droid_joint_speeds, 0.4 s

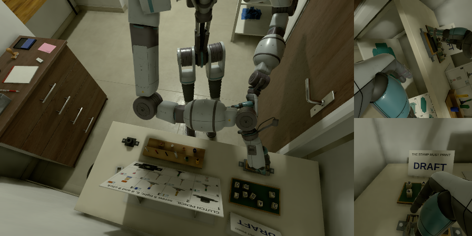R joints 39 15 -68 104 -9 -74 111, 588 186 53, 25 53 -81, 90 -43 0, 12, tips 22 35 152, 23 80 154, 9 56 78. L joints -31 35 -15 122 38 -7 85, 327 121 14, 36 -92 -15, -79 -38 47, 119, tips 21 14 152, 30 -130 154, 6 -130 154. Torso joints 557. Base. Camera 725 -146 890, -46 -4 -89, 10 99 -10

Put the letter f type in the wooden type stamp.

[0.23, -0.09, -0.03, -0.07, 0.30, -0.35, -0.35, 0.89, -0.002, -0.003, 0.003, 0.000, 0.004, 0.000, 0.000, -0.002, 0.015, 0.00, 0.00, -0.01, -0.01, 0.00, 0.00, 0.00, 0.00, 0.000, 0.000, 0.000, 0.000, 0.000, 0.000, 0.000, 0.000, 0.000, 0.003, 0.000, 0.000, 0.000]
